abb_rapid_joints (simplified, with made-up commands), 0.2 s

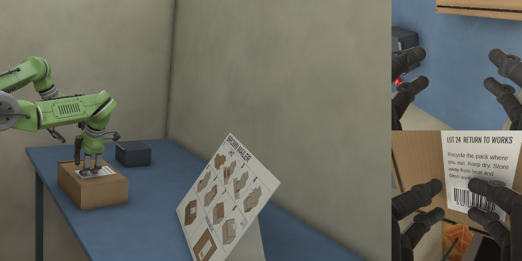R joints -10 -15 93 16 60 -106 135, 513 -9 100, 2 45 -89, -2 -89 -45, 26, tips 18 -22 147, 18 20 145, -18 20 146, -18 -23 147. L joints -5 -41 87 70 32 -106 37, 527 162 170, 48 -2 -88, -88 2 -48, 66, tips 18 41 146, 18 -41 146, -18 -41 147, -18 41 147. Torso joints 699. Base. Camera -21 -1329 603, 57 78 -25, 82 -57 9
T_ROB_R: MoveAbsJ [-9.9,-15.1,92.8,15.9,60.0,-106.4,135.2], v10, fine, tool0;
T_ROB_R: g_MoveTo 25.7;
T_ROB_R: Set_thumb [18.1,-22.0,146.8];
T_ROB_R: Set_index [18.4,19.8,145.4];
T_ROB_R: Set_middle [-18.4,20.4,146.0];
T_ROB_R: Set_ring [-18.4,-22.5,146.9];
T_ROB_L: MoveAbsJ [-5.4,-41.0,87.3,69.8,31.8,-105.7,37.3], v10, fine, tool0;
T_ROB_L: g_MoveTo 65.5;
T_ROB_L: Set_thumb [18.2,40.9,146.4];
T_ROB_L: Set_index [18.4,-40.6,146.4];
T_ROB_L: Set_middle [-18.4,-40.8,146.7];
T_ROB_L: Set_ring [-18.4,40.6,146.8];
Set_torso [699.1];
Set_base [0.0,0.0,0.0];

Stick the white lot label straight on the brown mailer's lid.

T_ROB_R: MoveAbsJ [-10.0,-14.4,91.4,15.6,59.8,-105.7,134.6], v30, fine, tool0;
T_ROB_R: g_MoveTo 29.1;
T_ROB_R: Set_index [18.4,23.5,147.3];
T_ROB_R: Set_middle [-18.4,22.3,146.9];
T_ROB_R: Set_ring [-18.4,-22.8,147.0];
T_ROB_L: MoveAbsJ [-3.4,-38.1,87.7,66.9,33.3,-107.0,36.1], v80, fine, tool0;
T_ROB_L: Set_thumb [18.2,40.6,146.3];
T_ROB_L: Set_index [18.4,-41.3,146.4];
T_ROB_L: Set_middle [-18.4,-41.1,146.7];
T_ROB_L: Set_ring [-18.4,41.4,146.8];
Set_base [0.1,0.0,0.0];
